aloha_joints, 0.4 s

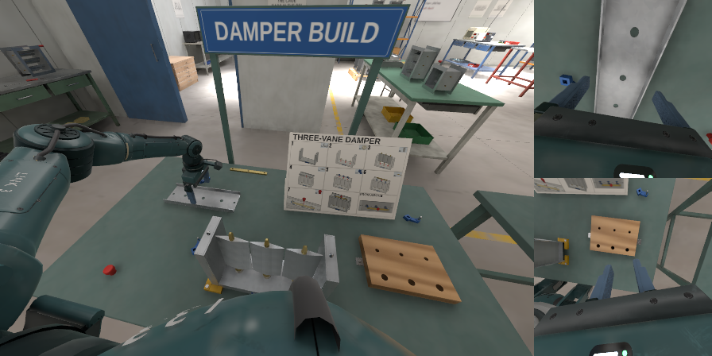R joints 104 100 -80 122 100 -94 4, 335 -421 322, 28 10 -96, 34 -94 0, 35. L joints 89 41 -121 62 100 -63 -70, 556 376 54, 0 9 -100, -100 0 0, 110. Torso joints 479. Base. Head 11 42. Camera 111 16 574, 73 14 -67, 19 -98 0
[1.549, 0.712, -2.111, 1.080, 1.742, -1.106, -1.217, 1.00, 1.815, 1.748, -1.400, 2.135, 1.743, -1.642, 0.066, 0.32, 0.479, 0.000, 0.000, 0.000, 0.188, 0.733]

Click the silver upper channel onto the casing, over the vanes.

[1.501, 0.693, -2.101, 1.038, 1.739, -1.079, -1.228, 1.00, 1.815, 1.748, -1.400, 2.136, 1.743, -1.641, 0.066, 0.32, 0.479, 0.000, 0.000, 0.000, 0.188, 0.732]
